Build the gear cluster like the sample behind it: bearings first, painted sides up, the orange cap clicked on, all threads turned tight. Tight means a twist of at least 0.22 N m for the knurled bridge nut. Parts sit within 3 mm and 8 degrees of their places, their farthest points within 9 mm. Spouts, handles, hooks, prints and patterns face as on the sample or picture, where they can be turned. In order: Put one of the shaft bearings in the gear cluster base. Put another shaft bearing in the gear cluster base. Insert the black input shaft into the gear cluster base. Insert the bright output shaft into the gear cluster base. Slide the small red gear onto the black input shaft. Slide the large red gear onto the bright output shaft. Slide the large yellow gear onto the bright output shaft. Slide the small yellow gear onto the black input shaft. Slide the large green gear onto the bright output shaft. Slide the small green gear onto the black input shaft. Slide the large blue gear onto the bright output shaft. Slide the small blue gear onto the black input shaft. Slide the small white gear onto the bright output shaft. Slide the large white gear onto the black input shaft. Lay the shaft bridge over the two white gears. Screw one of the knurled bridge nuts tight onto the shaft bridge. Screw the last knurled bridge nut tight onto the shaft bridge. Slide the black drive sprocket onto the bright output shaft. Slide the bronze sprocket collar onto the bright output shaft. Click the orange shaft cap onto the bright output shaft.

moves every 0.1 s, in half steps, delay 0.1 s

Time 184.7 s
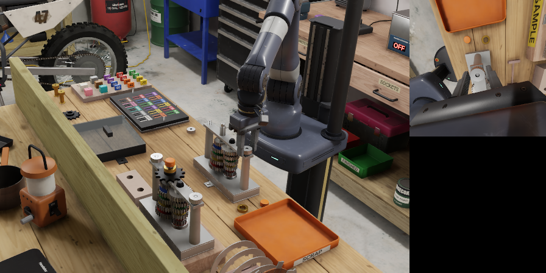C529 R536704585501600499436500423040e563605654

R499500502500388500500
R499498502500390500500
R499498502498388499500
R501500503498388499500
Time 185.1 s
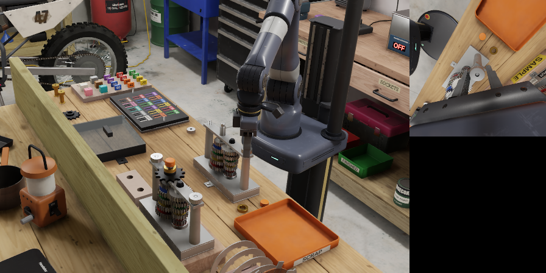C529 R536704585501600500514500401040e563605654

R501500503500388500500
R499498502499390502500
R499498502498414499500
R499498502498458499500
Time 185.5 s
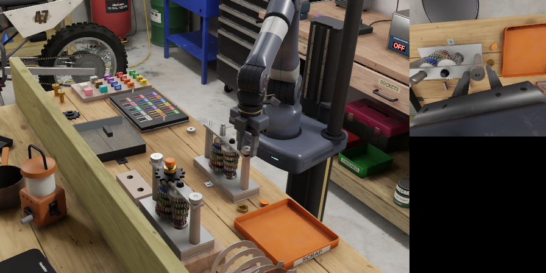C529 R536704585501600500581499441040e563605654

hold
hold
R501500503500502500460
hold
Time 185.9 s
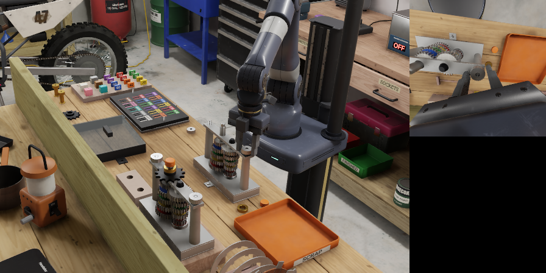C529 R536704585501600499581499442035e563605654

R499498502500500500500
hold
R499498502500524500500
R499498502500568500500
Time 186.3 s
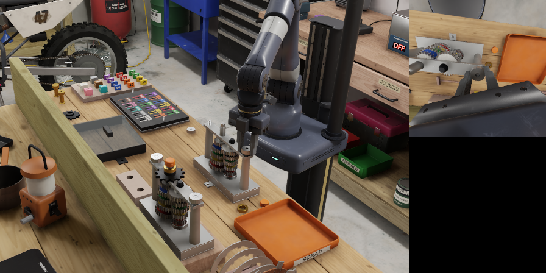C529 R536704585501600500577499437031e563605654

R499498502500600500500
R499498502502612501500
R499498502502610501500
R499498502502610501500
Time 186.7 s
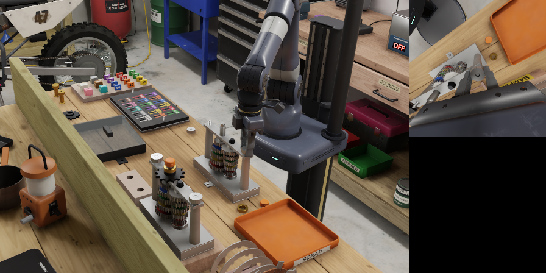C529 R536704585501600499510499401031e563605654

R499498502503612499500
R499498502503610499500
R500498500503610499500
R500498500503612499500
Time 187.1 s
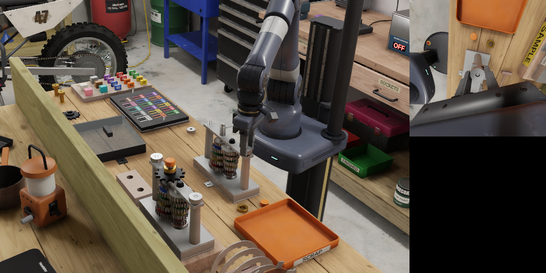C529 R536704585501600499426500433031e563605654

R500498500503612499500
R500498500501612498500
R500498500501612498500
R500498500501610498500
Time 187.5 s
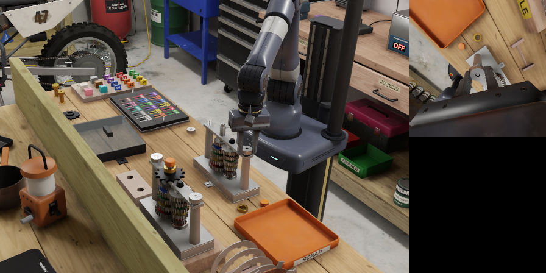C529 R536704586501600499400501500031e563605654

R498498499501610498500
R498498499501612498500
R498498499501610498500
R498498499501610498500
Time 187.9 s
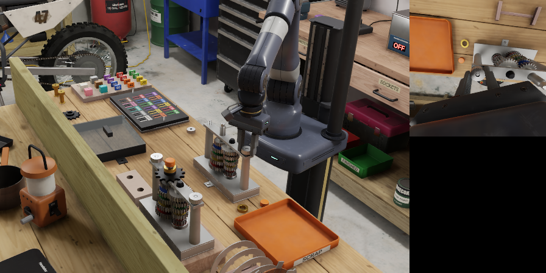C529 R536704585501600500433501574031e563605654

R498498499500610500500
R497498501500610500500
R497496501500612500500
R497496501500610500500
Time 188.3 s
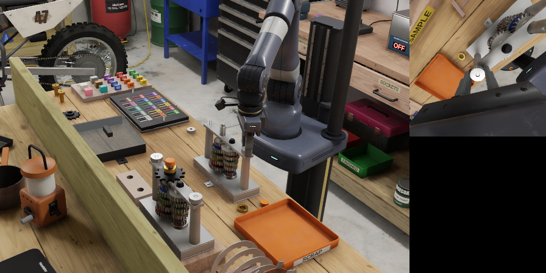C529 R536704585502600500509500600031e563605654

R497496501502612501500
R497496501502612501500
R497496501502612501500
R497496501502612501500
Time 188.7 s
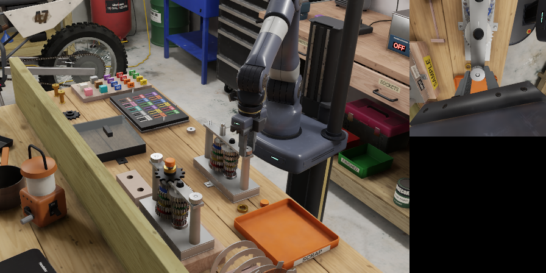C529 R536704585501600499580500560031e563605654

R497496501503612499500
R499496502503610499500
R499496502503588499500
R499496502501542498500
